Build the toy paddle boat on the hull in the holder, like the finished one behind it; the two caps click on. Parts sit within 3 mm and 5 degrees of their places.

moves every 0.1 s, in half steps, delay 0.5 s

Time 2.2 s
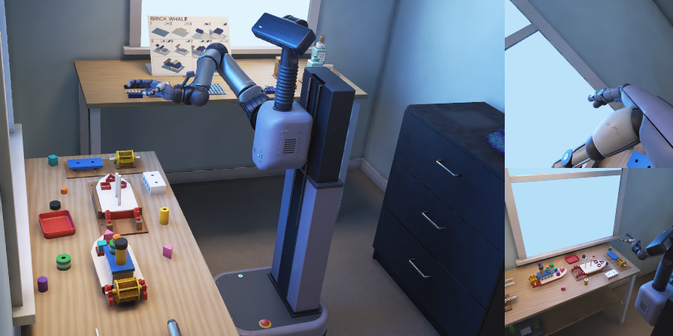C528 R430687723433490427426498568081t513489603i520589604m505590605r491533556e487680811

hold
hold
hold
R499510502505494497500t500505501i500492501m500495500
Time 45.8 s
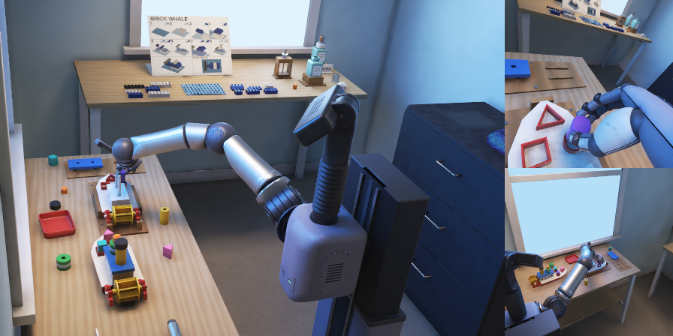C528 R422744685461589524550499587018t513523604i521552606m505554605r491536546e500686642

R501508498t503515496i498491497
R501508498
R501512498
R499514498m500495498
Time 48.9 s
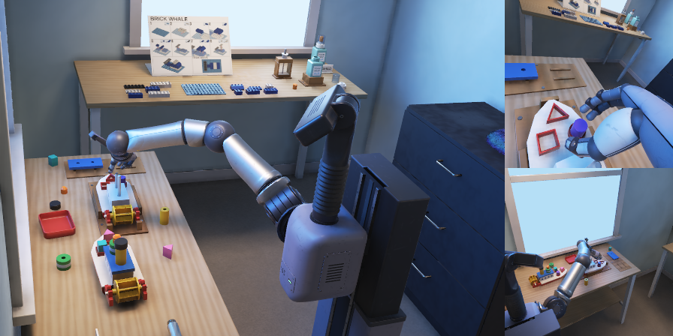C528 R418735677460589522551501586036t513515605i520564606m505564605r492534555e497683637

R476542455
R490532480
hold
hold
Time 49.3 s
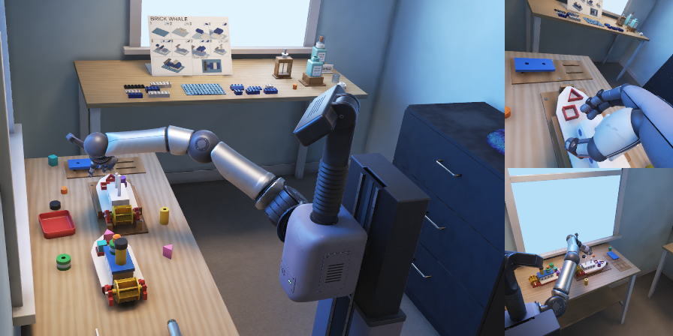C528 R407732658461590522550500586037t513514605i520564606m505564605r492534555e487687622

hold
hold
B500498500
B499492500
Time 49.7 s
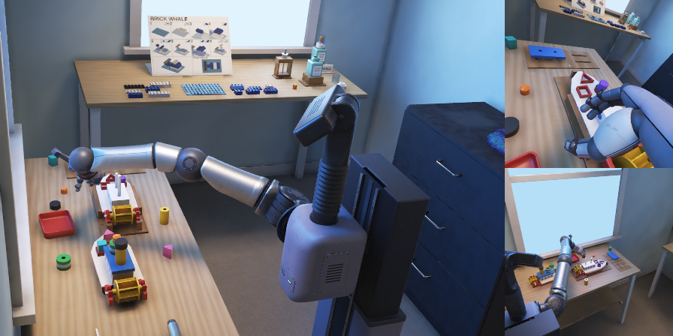C528 R401739649462590522550500587037t513514605i520564606m505564605r492534555e481695614

B498483500
B497473500
B496464499
B495455499
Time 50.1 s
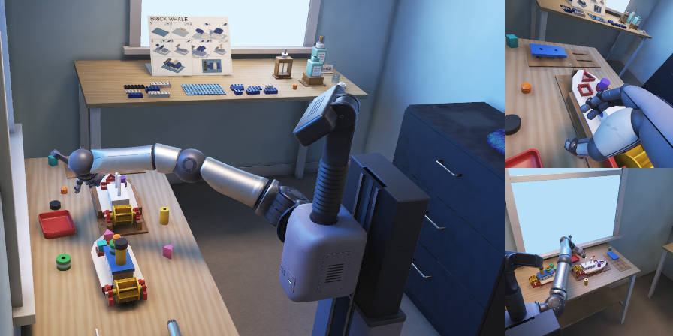C528 R401739648462590522550500587037t513514605i520564606m505564605r492534555e481696613

B494448499
B493442500
B492437499
B492432499
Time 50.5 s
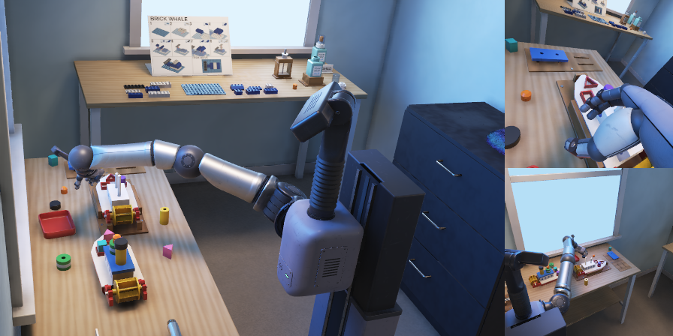C528 R399739656462590522550500587037t513514605i520564606m505564605r492534555e480695619

B492429499
B492427500
B491426500
B491427499
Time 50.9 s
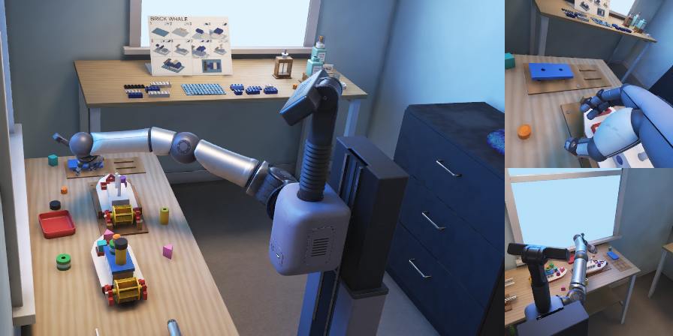C528 R394739678462590522550500587037t513514605i520564606m505564605r492534555e475695639

B492428499
B492431499
B493434500
B493441500
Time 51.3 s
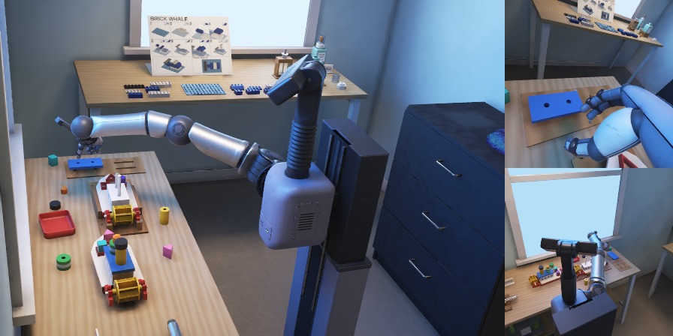C528 R388739707462590522550500586037t513514605i520564606m505564605r492534555e469695668

B494447499
B494454499
B496462499
B497471500
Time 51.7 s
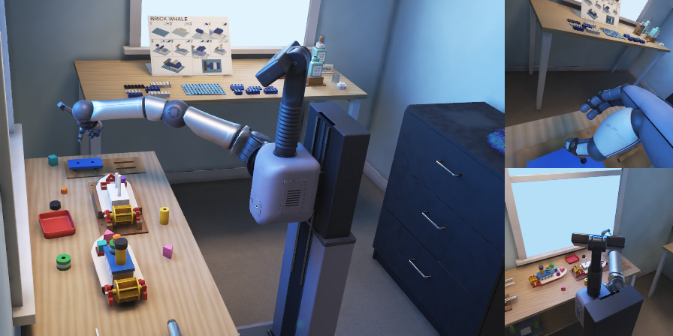C528 R381739736462590522550500586037t513514605i520564606m505565605r492534555e462695697

B498480500
B499489500
hold
hold
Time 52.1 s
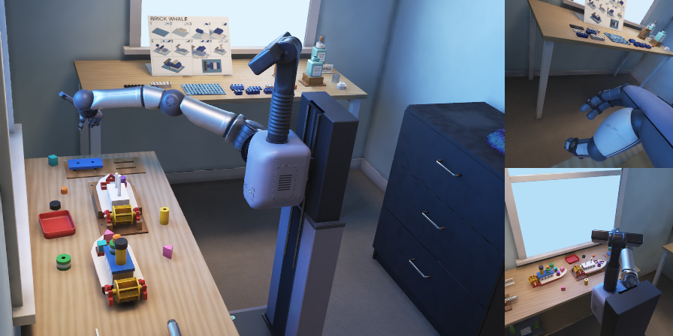C528 R377739757462590522551501586037t513514605i520564606m505565605r492534555e458695719

hold
hold
hold
hold
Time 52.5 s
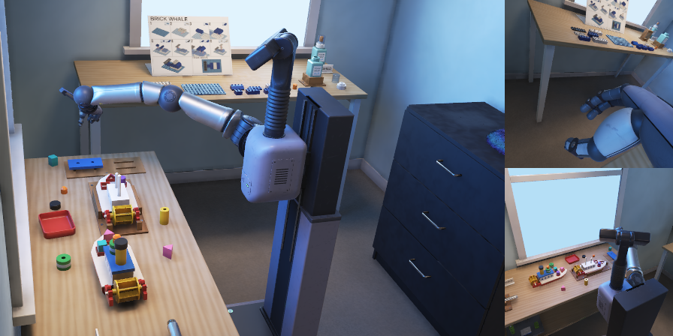C528 R375739764462590522551501586037t513514605i520564606m505565605r492534555e455695728

hold
R500502492500492500500
R495504485500482500500
R491506476501470502500
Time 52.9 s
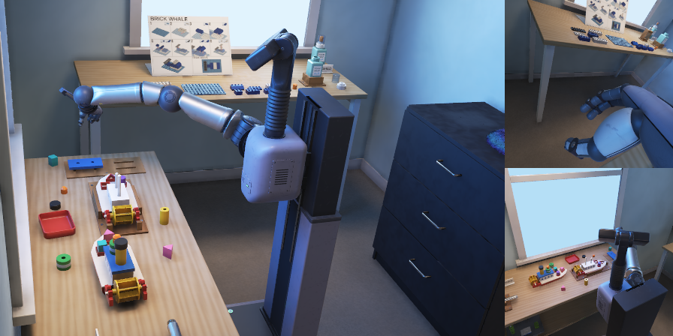C528 R375739764462590522551500586037t513514605i520564606m505565605r492534555e455695728

R486508469501460502500
R485510463501454502500
R482512462501452502500
R482512462501452502500
R481514460501450502500
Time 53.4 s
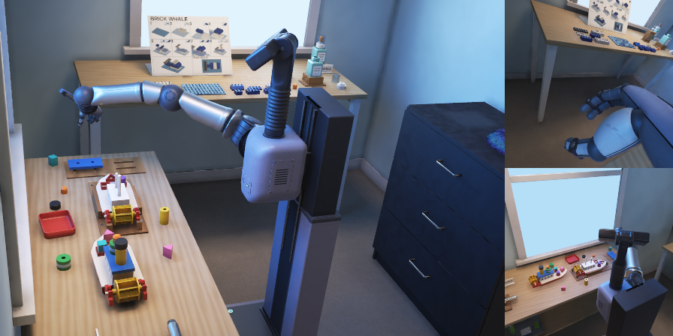C528 R375740763461590520547500588037t513514605i520564606m505565605r492534555e456694729

R481512460501450502500
R482514462501450502500
R480512462499452502500
R480514462499452502500
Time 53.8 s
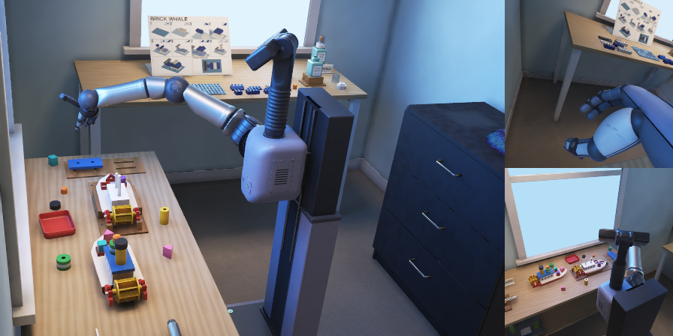C528 R372741758457589511525500597037t513514605i520564606m505565605r492534555e459688733

R480512460499452502500
R480512460501450502500
R480512462499450502500
R480514462499450502500
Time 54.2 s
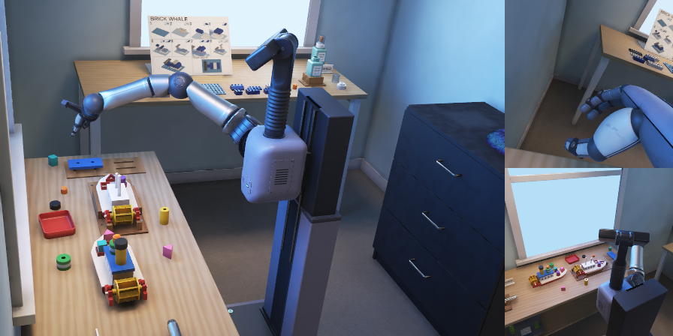C528 R368743751454589499497500600037t513514605i520564606m505565605r492534555e462686737

R480514462499452502500
R480512462499452502500
R480512462499454502500
R481512466501458502500
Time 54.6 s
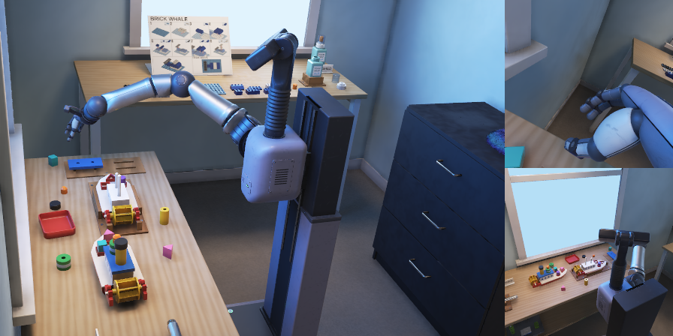C528 R364745744456589486469500595037t513514605i520564606m505565605r492534555e463686740

R486508473501468502500
R490506480501476502500
hold
hold
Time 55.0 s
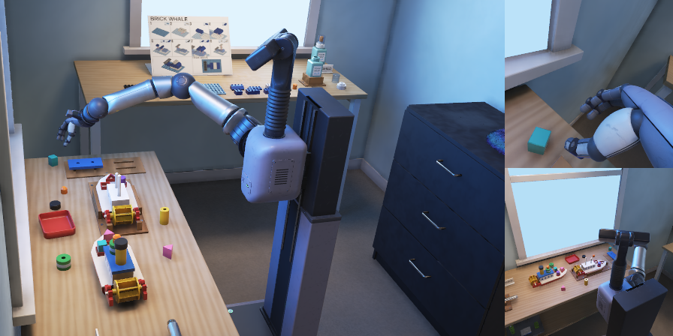C528 R361747737461588473444500583037t513514605i520564606m505565605r492534555e463689743

R501500498500498500500
hold
R502500499
hold
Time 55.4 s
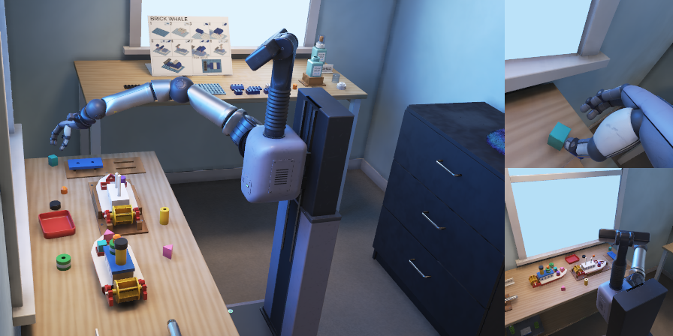C528 R358749732467588466428500569037t513514605i520564606m505565605r492534555e462693744

hold
R498518494
R495534489499498498500t500501500i499498500
R491546484m500498500
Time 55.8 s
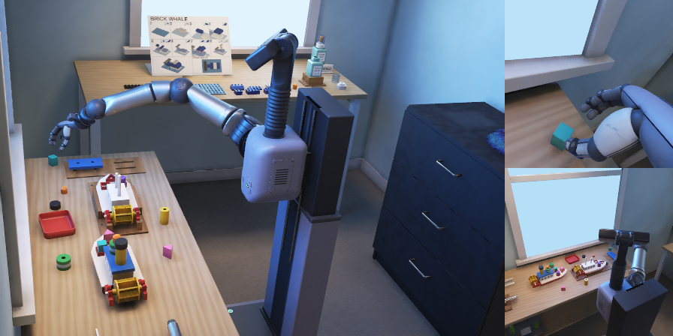C528 R358749732468588465426500567037t513514605i520564606m505565605r492534555e462693744

R489544485t500505500i500495500m500496500
R490540486t500505500i500494500m500495500
R492532486t500505500i500494500m500495500
R495522489t500505500i500493500m500495500
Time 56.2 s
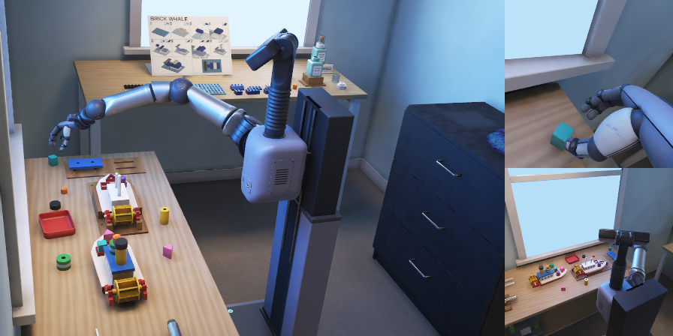C528 R358750732468588464426500567037t513514605i520564606m505565605r492534555e462694744

Rt500504500i500493500m500495500
Rt500504500i500493500m500495500
Rt500499500i500499499m500495500
Rm500495500
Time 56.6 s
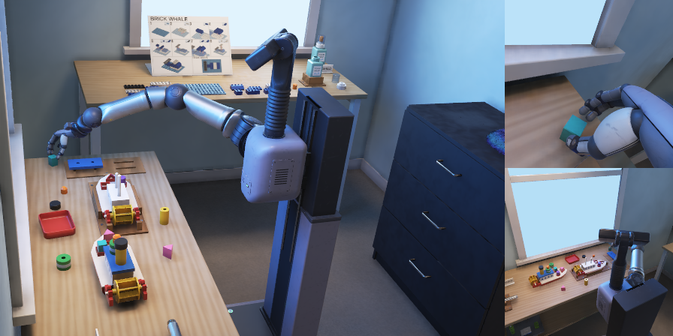C528 R355758729469588464425501566029t513519605i520559606m505561605r492534555e459698740

Rt500505499i499495499m500499500
Rt501513497i499492498m500498498r500500499
Rt501518496i499490498m500497498r500500497
Rt501517495m500495497
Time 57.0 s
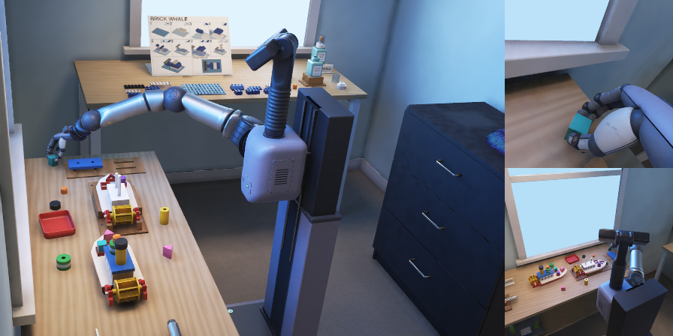C528 R355759728469588464425501566021t513521605i520553606m505555605r492534555e458700739

hold
R505488496500502500500t502515496i498490497r500500498
R512468492500504500500m499494498r500500498
R527444477500508500500r500500498
